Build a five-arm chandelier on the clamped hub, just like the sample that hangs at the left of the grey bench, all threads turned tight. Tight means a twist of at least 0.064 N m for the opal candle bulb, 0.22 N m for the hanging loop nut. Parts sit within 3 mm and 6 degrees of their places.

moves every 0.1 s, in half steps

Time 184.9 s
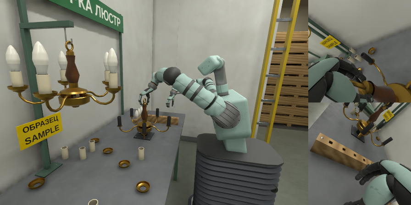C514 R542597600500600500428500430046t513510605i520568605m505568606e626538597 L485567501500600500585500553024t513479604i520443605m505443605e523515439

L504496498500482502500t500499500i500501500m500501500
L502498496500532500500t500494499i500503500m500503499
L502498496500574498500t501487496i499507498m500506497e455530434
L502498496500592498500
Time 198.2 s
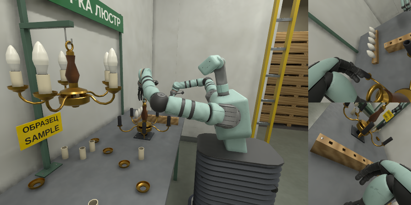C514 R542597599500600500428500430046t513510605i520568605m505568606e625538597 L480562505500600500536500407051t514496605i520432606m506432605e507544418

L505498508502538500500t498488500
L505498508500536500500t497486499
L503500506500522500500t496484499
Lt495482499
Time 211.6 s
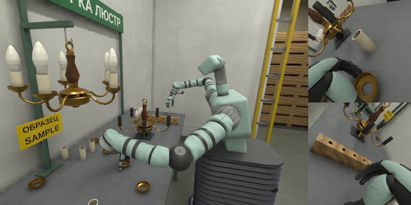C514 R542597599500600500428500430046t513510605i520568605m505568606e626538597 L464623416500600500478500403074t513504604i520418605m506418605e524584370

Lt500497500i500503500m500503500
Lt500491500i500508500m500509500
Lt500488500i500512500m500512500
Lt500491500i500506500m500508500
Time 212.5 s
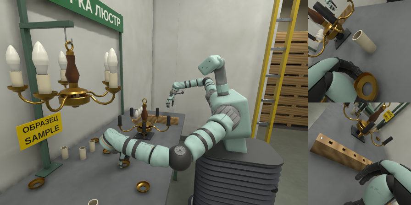C514 R542597599500600500428500430046t513510605i520568605m505568606e626538597 L464622416500600500478500403052t513492605i520427605m506428605e524584370

L502480498
L502474498500498500500
L502474500
L504480500
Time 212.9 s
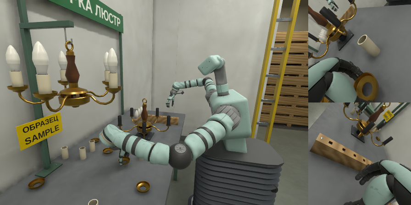C514 R542597599500600500428500430046t513510605i520568605m505568606e626538597 L464618416500600500478500402051t513493604i520428606m506429605e523582369

L502488500
hold
hold
hold
L505486506
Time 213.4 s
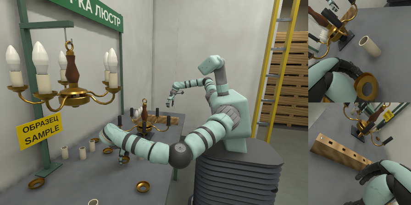C514 R542597599500600500428500430046t513510605i520568605m505568606e625538597 L464617416500600500478500402051t513493604i520428606m506429605e523581369

L508474517
L515456533
L525438546
L537426550
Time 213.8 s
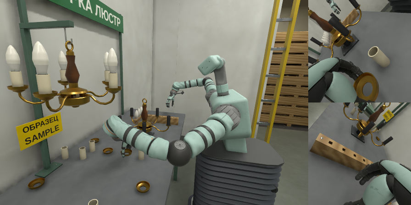C514 R542597599500600500428500430046t513510605i520568605m505568606e626538597 L467608423500600500478500402051t513493604i520428606m506429605e522578369

L549420549
L557416542
L556412536
L549412541
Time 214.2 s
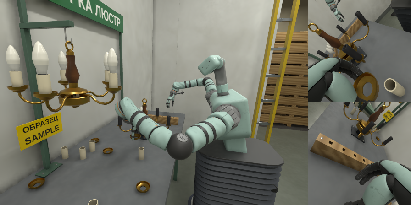C514 R542597599500600500428500430046t513510605i520568605m505568606e626538597 L478591433499600499479499402051t513493604i520428606m506429605e522569366

L538414552
L529428569
L522448580502500498500
L518476577
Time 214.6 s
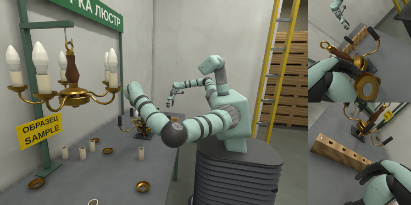C514 R542597599500600500428500430046t513510605i520568605m505568606e625538597 L484576448501600499479499402051t513493604i520428606m506429605e517562374

L515500565
L511512543
L508510523
L505506508
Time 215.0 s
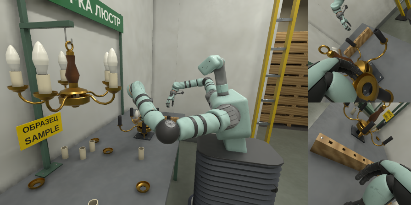C514 R542597600500600500428500430046t513510605i520568605m505568606e626538597 L486577459501600500479500402051t513493604i520428606m506429605e513563380

L502500500502500500500
hold
hold
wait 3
L502498496
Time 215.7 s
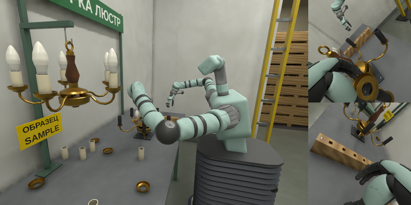C514 R542597600500600500428500430046t513510605i520568605m505568606e626538597 L486578459501600500479501402051t513493604i520428606m506429605e513564380

hold
hold
hold
L502500498
L504504498502502500500
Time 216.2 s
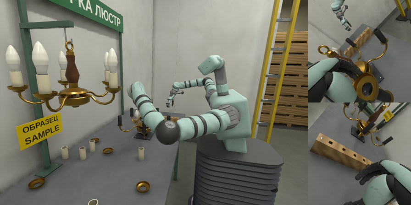C514 R542597600500600500428500430046t513510605i520568605m505568606e626538597 L486578459501600500479501402051t513493604i520428606m506429605e513564380

L504510498
L502516498
L502518498
L502520498t500489500i500506500
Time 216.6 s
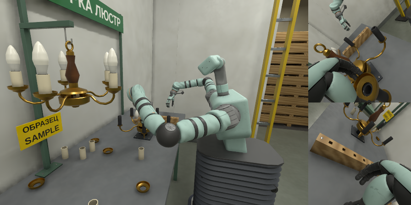C514 R542597599500600500428500430046t513510605i520568605m505568606e626538597 L487582459501600501478501403051t513493604i520428606m506429605e514567379

L502538498
L502554498e506544499
L502556498
L502546498
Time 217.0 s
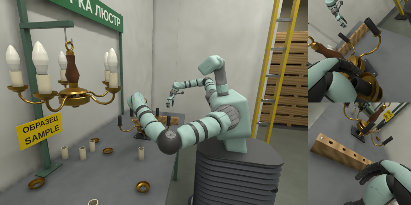C514 R542597599500600500428500430046t513510605i520568605m505568606e626538597 L487593459501600501478501403051t512493605i521428606m506429605e515574379

L502528498
L502514498
hold
hold
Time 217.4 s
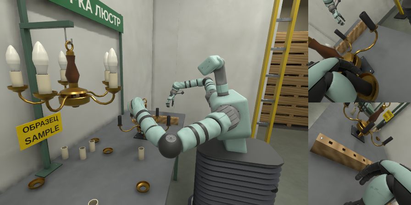C514 R542597600500600500428500430046t513510605i520568605m505568606e626538597 L487597458501600501478501403051t512493605i521428606m506429605e516577378

L502498498
hold
Lt500492500i499504500m500504500
Lt500497500i500501500m500501500
Lt500501500i500499500m500499500
Lt500501500i500499500m500499500
Lt500502500i500498500m500498500
Lt500502500i500497500m500497500
Lt500506500i500494500m500494500
Lt500508500i500493500m500492500
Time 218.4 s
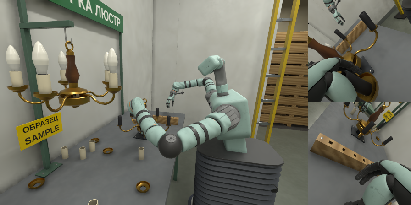C514 R542597599500600500428500430046t513510605i520568605m505568606e626538597 L487597458501600501478501403062t512498605i521423606m506423605e516577378

hold
hold
hold
hold
L502494498
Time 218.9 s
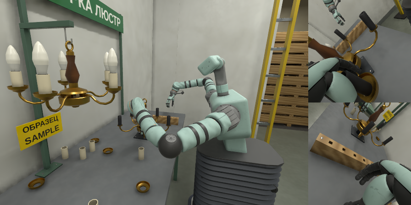C514 R542597600500600500428500430046t513510605i520568605m505568606e626538597 L487597458501600501478501403072t512503605i521419606m506419605e516577378

L502484498
L502468498
L502446498
L502432498500498500500t501501500i499499500m500499500
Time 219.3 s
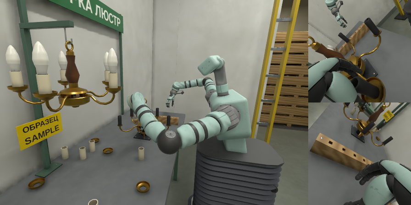C514 R542597599500600500428500430046t513510605i520568605m505568606e626538597 L487589458501600501478501402072t512503605i521419606m506419605e515573379

L502436498500492500500
L502450496500486500500
L500460484500476500500
L499464472500468500500
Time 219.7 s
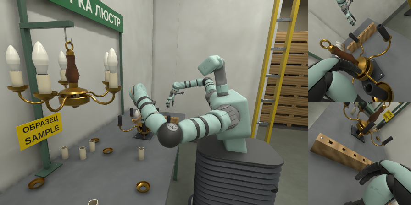C514 R542597600500600500428500430046t513510605i520568605m505568606e626538597 L486579456501600501492501400074t513504605i520418606m506418605e515565377

L498474462500464500500
L497486454500464500500
L497494452500464500500
L497500452500462500500
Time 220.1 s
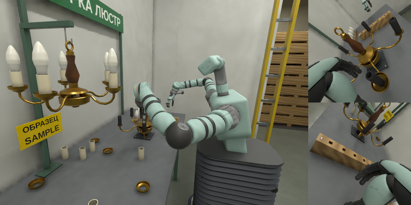C514 R542597599500600500428500430046t513510605i520568605m505568606e626538597 L485576447500600501520501402074t513504605i520418606m506418605e521561367

L497506452500462500500
L497508452500464500500
L499510454500464500500
L499512456500464500500
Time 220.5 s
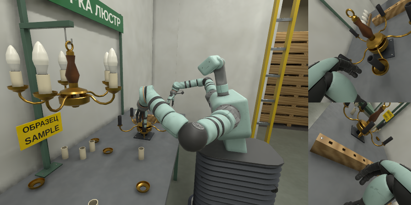C514 R542597599500600500428500430046t513510605i520568605m505568606e625538597 L484579437500600501547501412074t513504605i520418606m506418605e530557357

L499514456500464500500
L499516456500462500500e537486472
L501516456500462500500e537482474
L501518456498464500500e536472480
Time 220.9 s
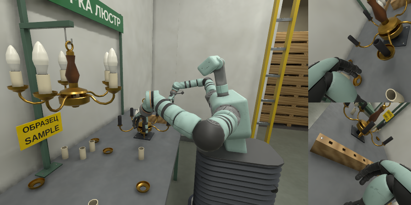C514 R542597599500600500428500430046t513510605i520568605m505568606e625539597 L484583428500600501570501429074t513504605i520418606m506418605e540552350

L501518456498464500500
L504520457500462500500
L504520457500462500500
L504520457500464500500
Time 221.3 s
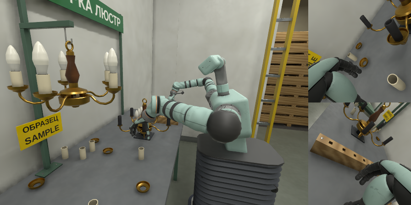C514 R542597599500600500428500430046t513510605i520568605m505568606e625538597 L484588418499600501588501452074t513504605i520418606m506418605e548543347

L504520459500464500500
L504522457500462500500
L506522457498462500500
L506522459498464500500
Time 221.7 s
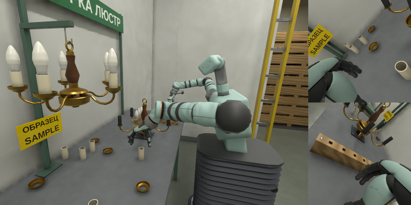C514 R542597599500600500428500430046t513510605i520568605m505568606e625538597 L485593409499600500598501478074t513504605i520418606m506418605e554536347

L508522459500464500500
L508522459500462500500
L508522459500462500500
L508522459500462500500
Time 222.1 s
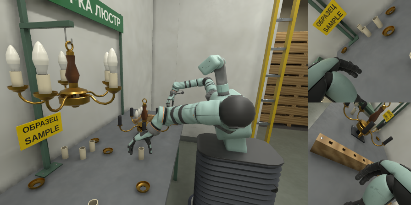C514 R542597599500600500428500430046t513510605i520568605m505568606e625538597 L486599401499600501600501507074t513504605i520418606m506418605e556533347

L508522459498462498500
L508524461498464498500
L508524461500464500500
L508524461500462500500
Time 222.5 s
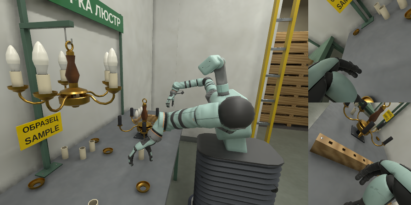C514 R542597599500600500428500430046t513510605i520568605m505568606e625538597 L487605392500600501594500535074t513504605i520418606m506418605e556533347

L510524459498462500500
L508524461498464500500
L508522461500464500500
L508522461500464500500
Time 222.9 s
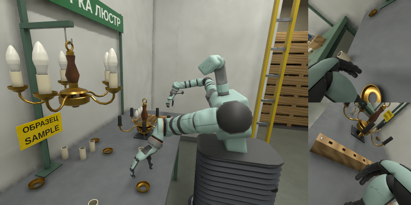C514 R542597599500600500428500430046t513510605i520568605m505568606e625538597 L489610384500600500580500560074t513504605i520418606m506418605e555537346

L507520469500470500500
L505514475498476500500
L504510481498482500500
L505506487500488500500
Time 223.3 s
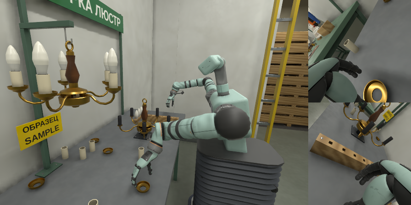C514 R542597599500600500428500430046t513510605i520568605m505568606e625538597 L489614379500600500569500572074t513504605i520418606m506418605e553540345

L503502492
hold
hold
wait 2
L502510500
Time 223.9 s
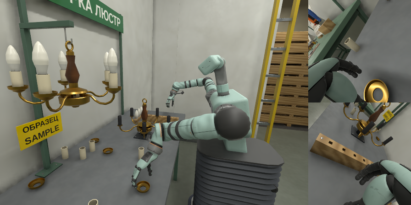C514 R542597599500600500428500430046t513510605i520568605m505568606e625538597 L489615378500600500568500573074t513504605i520418606m506418605e553540345

L504524500
L504536500
L502540500500498500500
L502526500
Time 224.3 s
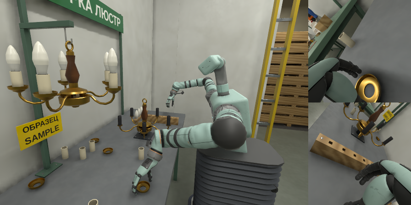C514 R542597599500600500428500430046t513510605i520568605m505568606e625538597 L490623379500600500568500574074t513504605i520418606m506418605e551547344

L502508500500500500500
hold
Lt500498500i500502500m500503500
Lt500492500i500507500m500509500
L502496498t500489500i500511500m500512500
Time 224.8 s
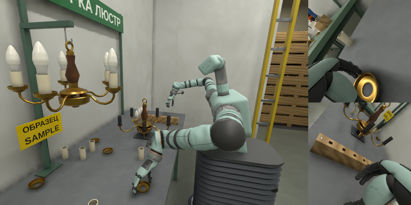C514 R542597599500600500428500430046t513510605i520568605m505568606e625538597 L490623379500600500568500574068t513501605i520421606m506421605e551549344

Lt500490500i500510500m500511500
Lt500492500i500503500m500505500
Lt500501500i500499500m499500500
Lt500497500i500501500m500501500
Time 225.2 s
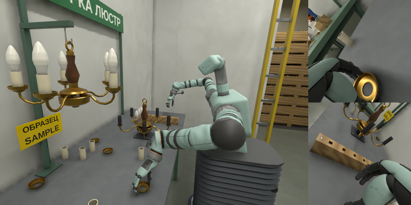C514 R542597599500600500428500430046t513510605i520568605m505568606e625538597 L490623379500600500568500574054t513495605i520427606m506429605e551548344

Lt500492500i500504500m500504500
Lt500489500i500505500m500506499
L502494500
L502488500i500505500m500506499
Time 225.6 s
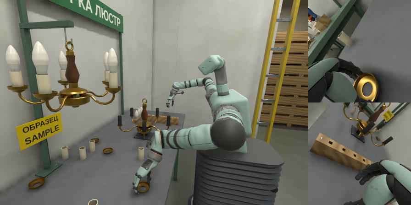C514 R542597599500600500428500430046t513510605i520568605m505568606e625538597 L490623379500600500568500574052t513493605i520428606m505430605e551548344

L502478498t500490499
L502472498
L502474500
L502480500
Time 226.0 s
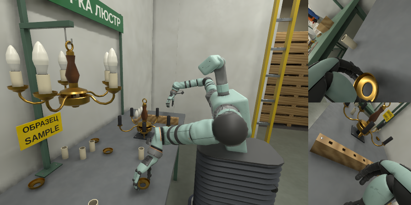C514 R542597599500600500428500430046t513510605i520568605m505568606e625538597 L490618379500600500568500574051t513493605i520429606m506430605e552544345

L502488498
hold
hold
L501492510500504500500
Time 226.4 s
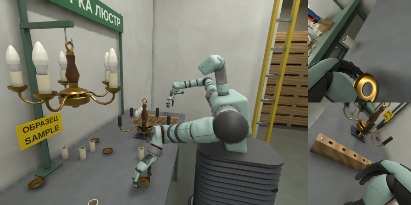C514 R542597599500600500428500430046t513510605i520568605m505568606e625538597 L490617379500600500568500574051t513493605i520429606m506430605e552543345

L501484526500508500500
L501472548500514500500
L499464568500520500500
L501456582500526500500
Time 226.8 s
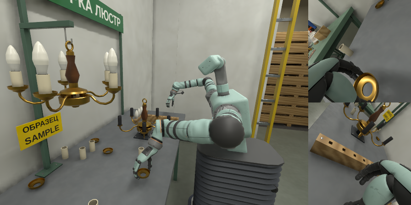C514 R542597599500600500428500430046t513510605i520568605m505568606e625538597 L489612389500600500575500566051t513493605i520429606m506430605e549548345

L505452590500528500500
L510450593500530500500
L512450595502530500500
L516450595502530500500
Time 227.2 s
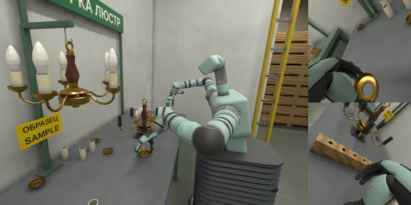C514 R542597599500600500428501430046t513510605i520568605m505568606e625538597 L491602409500600499588500548051t513493605i520429606m506430605e538557350

L522452592500530500500t502490500i499505500m500506499
L526452592500528500500
L530452591502528500500
L533452589502530500500
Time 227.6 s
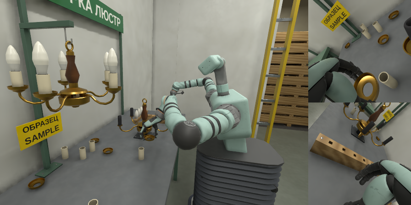C514 R542597599500600500428501430046t513510605i520568605m505568606e625538597 L496591430500600499596501527051t514493605i520429606m506430605e525557363

L537452589502530500500
L541454588502528500500e455456569
L545456586502528500500e463446572
L547458586502528500500t499490499e470448574
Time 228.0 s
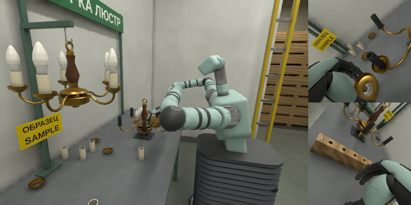C514 R542597600500600500428500430046t513510605i520568605m505568606e625538597 L504582450499600499600501505051t514493605i520429606m506430605e515547378

L549462587502530498500e474454577
L553468587502530498500e477468585
L553474587502528500500e477482587
L553482587502528500500e479496591
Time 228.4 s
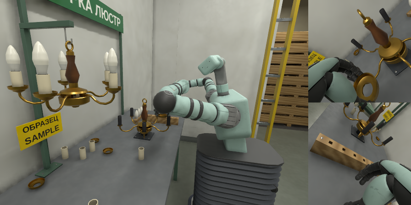C514 R542597600500600500428500430046t513510605i520568605m505568606e625538597 L515575469498600499599502483051t513493604i520429606m506430605e510538397

L551494585502528498500e484510592
L544504576504526498500e488522580
L535514561504520498500e491532563
L522514538504514498500
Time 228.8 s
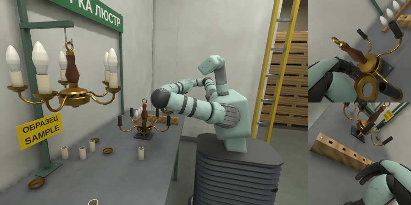C514 R542597600500600500428500430046t513510605i520568605m505568606e625538597 L525576486499600499594501465051t513493604i520429606m506430605e508539415

L510512521502508500500
L505504508
hold
L502498498
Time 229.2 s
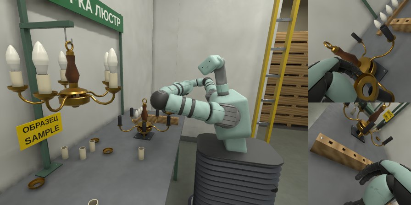C514 R542597600500600500428500430046t513510605i520568605m505568606e625538597 L526578489498600500592501462051t513493604i520429606m506430605e507542418

L502498498502500500500
hold
hold
L502500498
